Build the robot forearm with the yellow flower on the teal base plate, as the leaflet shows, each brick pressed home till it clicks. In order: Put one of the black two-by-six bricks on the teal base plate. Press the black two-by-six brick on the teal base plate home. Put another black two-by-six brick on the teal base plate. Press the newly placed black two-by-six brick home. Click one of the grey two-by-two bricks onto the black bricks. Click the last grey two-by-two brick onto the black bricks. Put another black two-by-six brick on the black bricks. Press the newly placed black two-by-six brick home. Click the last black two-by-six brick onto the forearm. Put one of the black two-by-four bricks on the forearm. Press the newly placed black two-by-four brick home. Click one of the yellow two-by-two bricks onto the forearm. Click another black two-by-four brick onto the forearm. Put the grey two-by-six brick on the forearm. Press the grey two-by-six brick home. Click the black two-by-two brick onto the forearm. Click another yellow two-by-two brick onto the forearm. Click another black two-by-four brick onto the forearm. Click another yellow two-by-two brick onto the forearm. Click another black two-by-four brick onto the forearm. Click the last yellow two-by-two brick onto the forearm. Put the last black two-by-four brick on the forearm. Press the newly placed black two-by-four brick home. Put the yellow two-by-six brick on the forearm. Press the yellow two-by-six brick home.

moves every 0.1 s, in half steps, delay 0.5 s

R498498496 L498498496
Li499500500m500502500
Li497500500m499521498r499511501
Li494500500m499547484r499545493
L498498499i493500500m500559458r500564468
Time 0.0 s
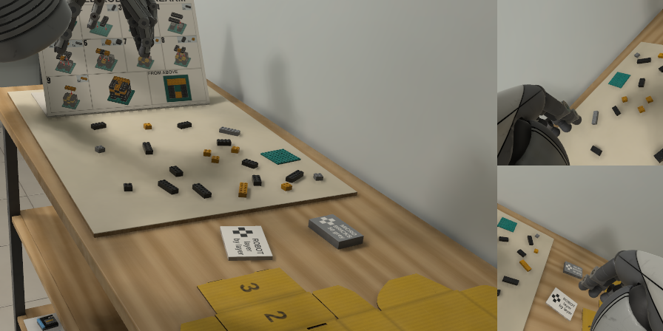C523 R450567516500600500598500522103t509490633i525612635m507613635r489613631e443534427 L439584627500600500402500478104t509510633i525388635m506387635r489387631e350579662

Lm501543453r501555443
Li497500500m501519466r502526448
hold
Lm500502493
Lm500500495r500500498
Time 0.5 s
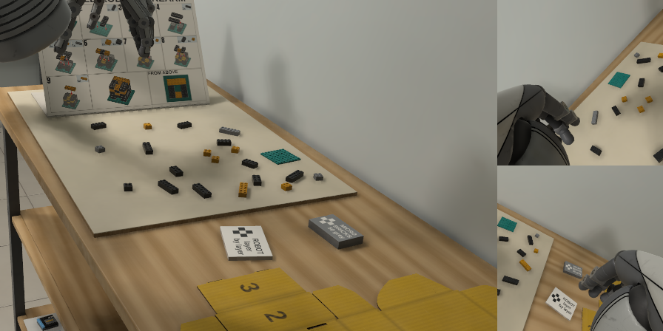C523 R450567516500600500598500522103t509490633i525612635m507613635r489613631e443534426 L439584626500600500402500478089t509510633i521388635m506422627r488416630e350579662

R499502486e493496484
R503504467e482488459
R506506439e471494432 L498496496
R509510413e460510409
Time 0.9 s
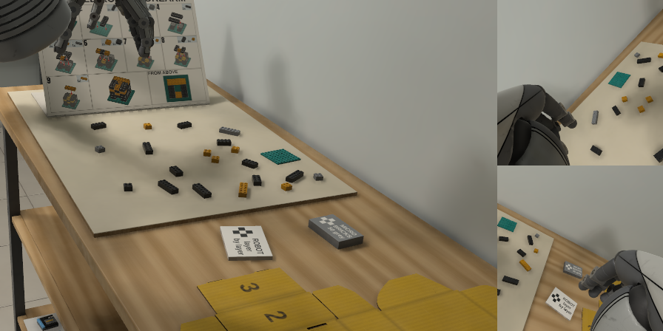C523 R450567516500600500598500522103t509490633i525612635m507613635r489613631e443534426 L439584627500600500402500478074t509510633i516388634m506453585r489456573e350579662

R512514393e445520391
R515516379e427520380
R516518370e411526378
R516518370e400524386
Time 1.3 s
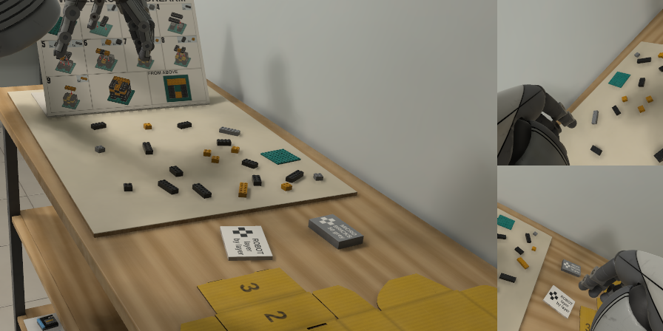C523 R451568513500600500598500522103t509490633i525612635m507613635r489613631e441533422 L439584627500600500402500478074t509510633i516388634m506453581r489456572e350579662

R516518370
R515518372
R515518379
R514516390
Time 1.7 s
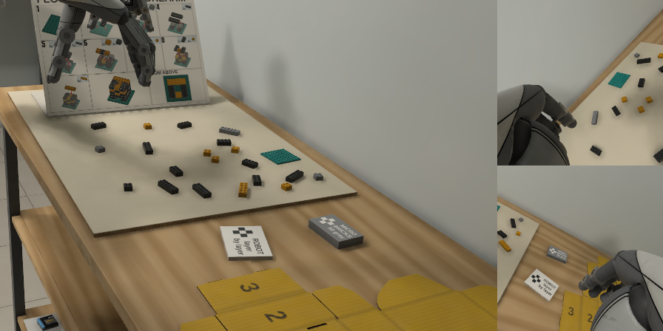C523 R455571488500600500598500522103t509490633i525612635m507613635r489613631e428535399 L439584626500600499402500478074t509510633i516388634m506453581r489456572e350579662

R511512407
R510510424
R507506444
R504504461
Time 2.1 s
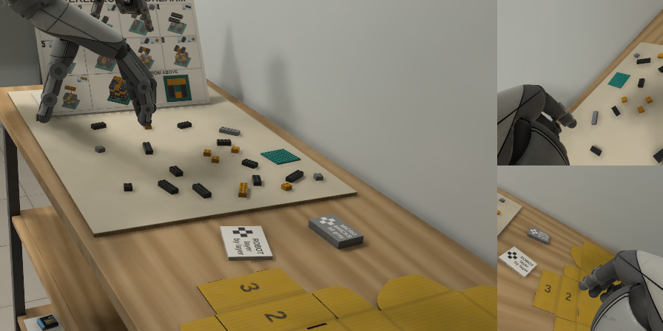C523 R458576460500600500598500522103t509490633i525612635m507613635r489613631e403537376 L439584626500600500402500478074t509510633i516388634m506453581r489456572e350579662

R500502477
R499500490
hold
hold
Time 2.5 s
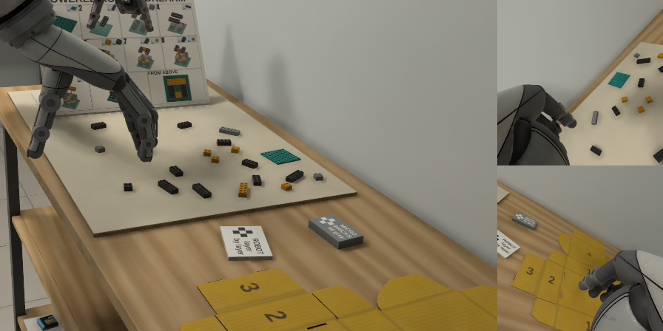C523 R461579441500600500598500522103t509490633i525612635m507613635r489613631e383532368 L439584626500600500402500478074t509510633i516388634m506453581r489456572e350579662

hold
hold
R496498500
R495498501
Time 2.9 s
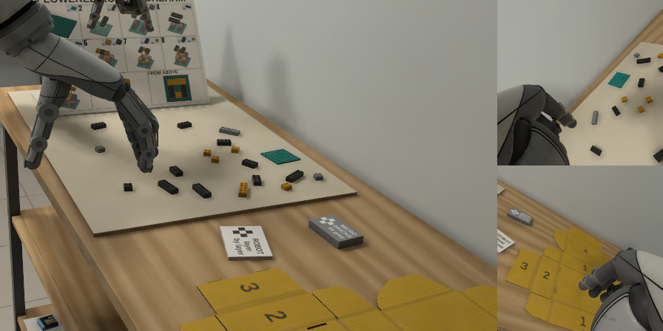C523 R462579437500600500598500522103t509490633i525612635m507613635r489613631e377530367 L439584626500600500402500478074t509510633i516388634m506453581r489456572e350579662

R495498501
hold
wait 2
L498482499
L497462501
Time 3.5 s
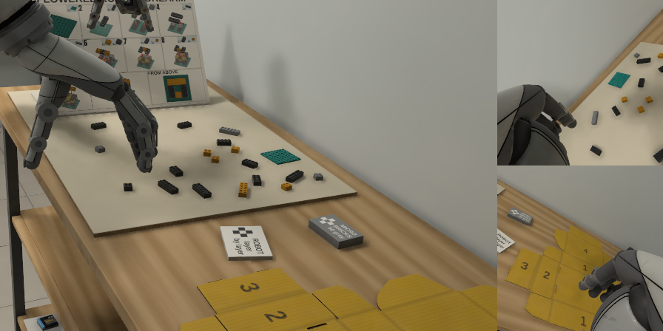C523 R462579437500600500598500522103t509490633i525612635m507613635r489613631e377530367 L439584626500600500402500478074t509510633i516388634m506453581r489456572e350579662

L497440501e515456502
L498426499e509430505
L498420499e510432503
L496420500e513436501
L497430501e505440499
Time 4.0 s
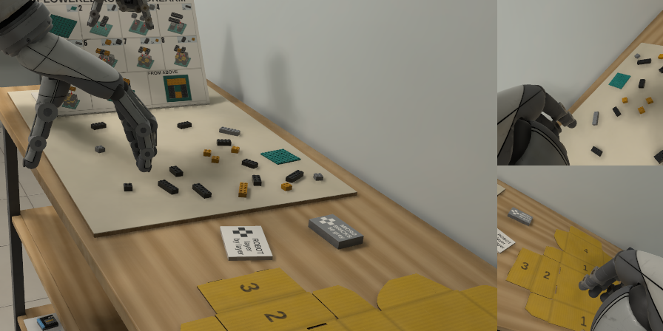C523 R462579437500600500598500522103t509490633i525612635m507613635r489613631e377530367 L439581626500600500402500478074t509510633i516388634m506453581r489456572e350578662

L497440501e506450497
L497458501e512476495
L497470501
L498484499
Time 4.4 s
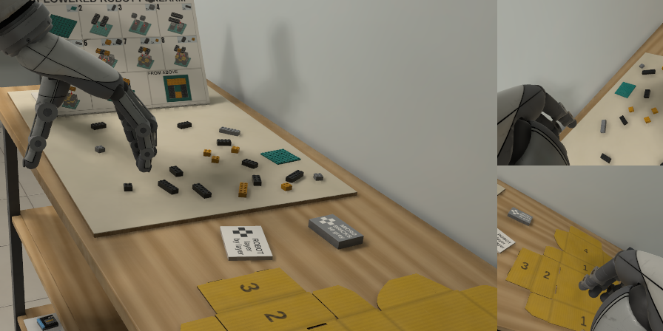C523 R461579437500600500598500522103t509490633i525612635m507613635r489613631e377530367 L439566626500600500402500478074t509510633i516388634m506453581r489456572e352566663

hold
hold
L497500501
hold
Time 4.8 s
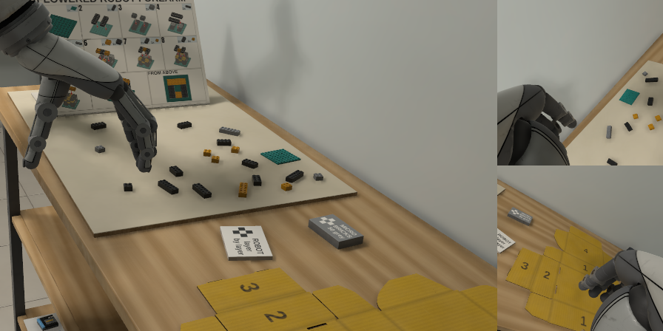C523 R462579437500600500598500522103t509490633i525612635m507613635r489613631e377530367 L439555626500600500402500479074t509510633i516388634m506453581r489456572e354556663

hold
hold
L496498500
hold
hold
L497498501
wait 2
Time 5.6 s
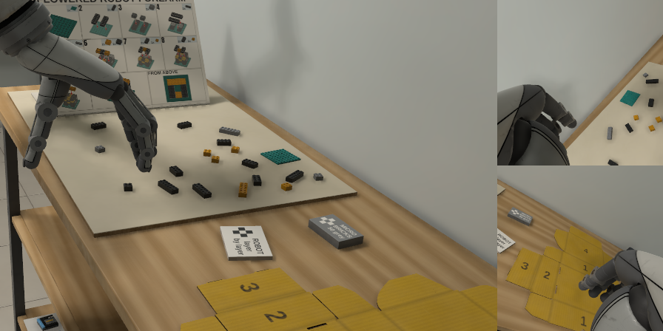C523 R462579437500600500598500522103t509490633i525612635m507613635r489613631e377530367 L439554626500600500402500478074t509510633i516388634m506453581r489456572e355555662

B504499495
B514495484
B527490470
B538485458
B545482451
B546482449
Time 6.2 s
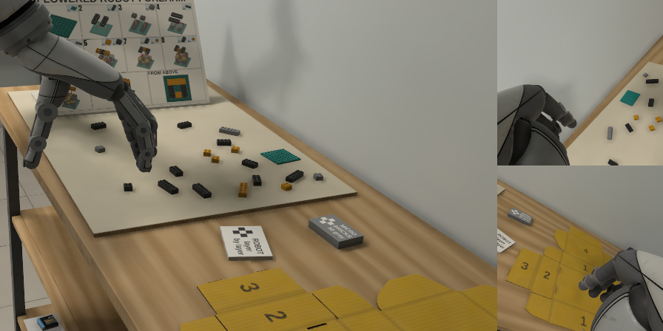C523 R462579437500600500598500522103t509490633i525612635m507613635r489613631e377530367 L439553626500600500402500479074t509510633i516388634m506453581r489456572e355555662

B540485454
B531488464
B519493478
hold
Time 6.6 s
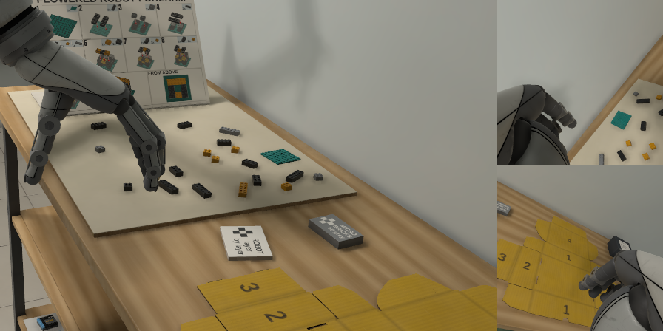C523 R467579421500600500599500512103t509490633i525612635m507613635r489613631e377530362 L464554612500600499401500488074t509510633i516388634m506453581r489456572e378555657

hold
R496494505
hold
hold
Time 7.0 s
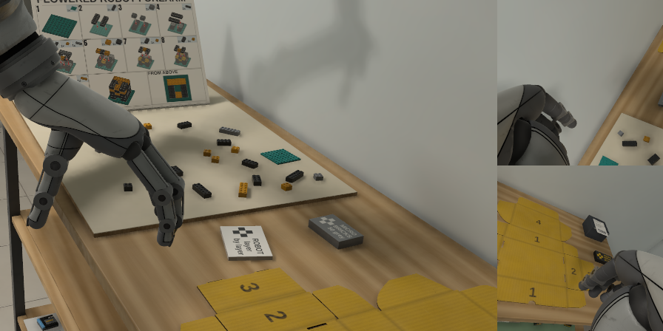C523 R473580400500600500600500499103t509490633i525612635m507613635r489613631e374529352 L493553589500600500400500501074t509510633i516388634m506453581r489456572e416555645

hold
hold
hold
hold
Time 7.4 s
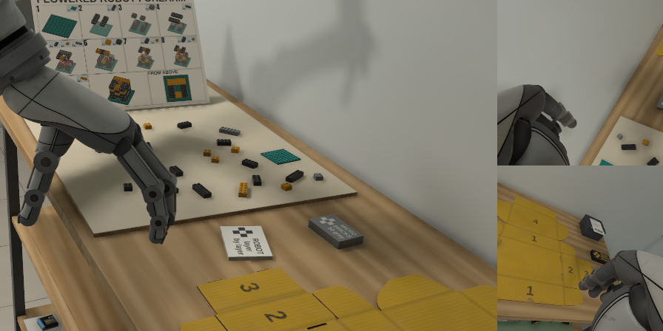C523 R471579400500600500600500499103t509490633i525612635m507613635r489613631e374529351 L493553589500600500400500501074t509510633i516388634m506453581r489456572e419555643

hold
hold
E507502
E530507
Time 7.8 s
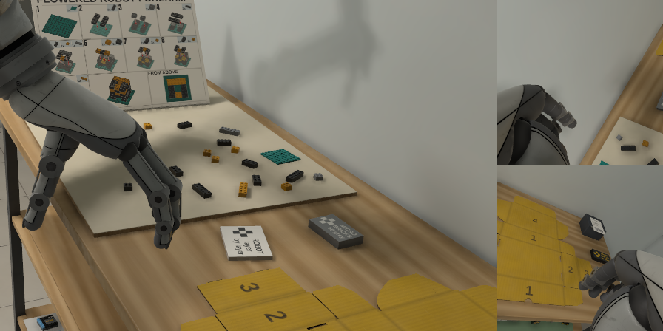C523 R472579399500600500600500499103t509490633i525612635m507613635r489613631e374530351 L494553589500600500400500501074t509510633i516388634m506453581r489456572e420555643

E560514
E585520
E592522
E576518
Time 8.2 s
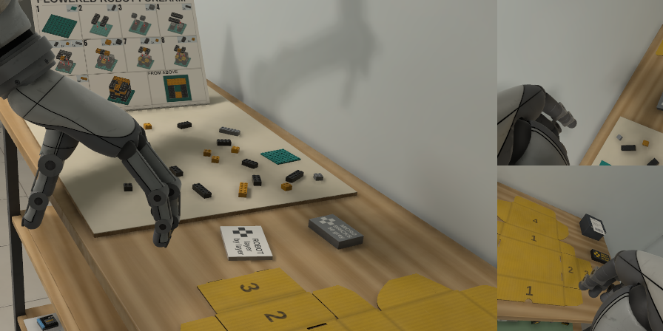C523 R472579399500600500600500499103t509490633i525612635m507613635r489613631e374530351 L494554589500600500400500501074t509510633i516388634m506453581r489456572e420555643

hold
hold
hold
hold
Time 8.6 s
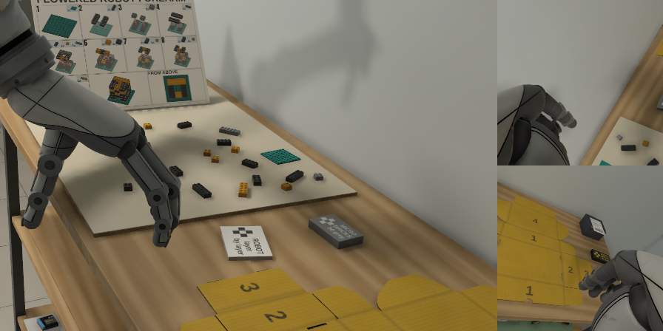C523 R472579399500600500600500499103t509490633i525612635m507613635r489613631e374530351 L494553589500600500400500501074t509510633i516388634m506453581r489456572e420555643

hold
hold
hold
hold
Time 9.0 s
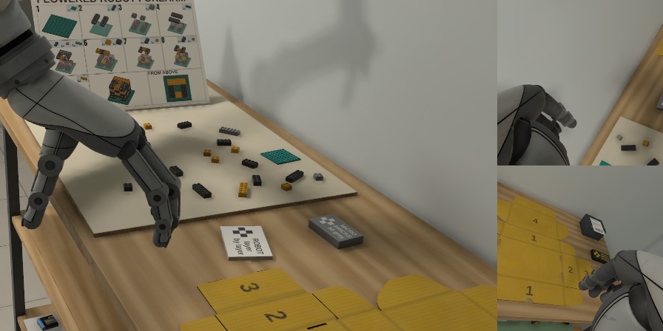C523 R472579399500600500600500499103t509490633i525612635m507613635r489613631e374530351 L494553589500600500400500501074t509510633i516388634m506453581r489456572e420555643

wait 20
L500516494t501495501i500507501
L501536487t501492501i500510501
L505558480t502489501i500512501
L508576474t502490500i500510500
L509596467t502491500i500511497
L511610463t502491496i500511493
L512614462500502500500t502490493i500506495
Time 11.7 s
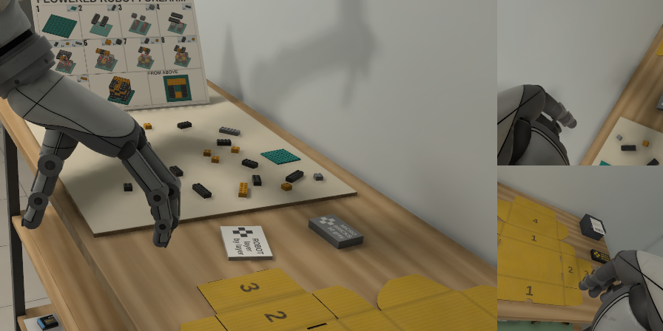C523 R472579399500600500600500499103t509490633i525612635m507613635r489613631e374530351 L494554589500600500400500501074t509510633i516388634m506453581r489456572e420556643

L512616462500508500500t502491492i500504495
L508616463499522499500i499503496
L504616467499536499500t500497500i500503499m500500499
L493616479500546497500t500492500i501509498m500500497r500500497
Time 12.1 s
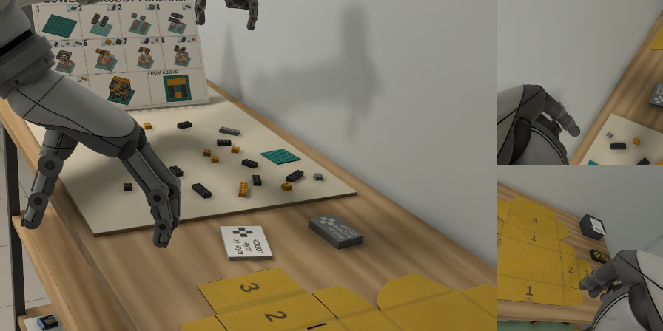C523 R472579399500600500600500499103t509490633i525612635m507613635r489613631e374530351 L496571583500600500400500501051t511496634i516405635m506453581r489456572e420564643

L477616495500554497500t500499499i501500500m500501500r500500499
L452600524499560499500t500497500i501505499m500500499r500500499
L432580551499564499500t499504499i499496500m500500501r500500502
L415552571499564499500t500502499r500500501
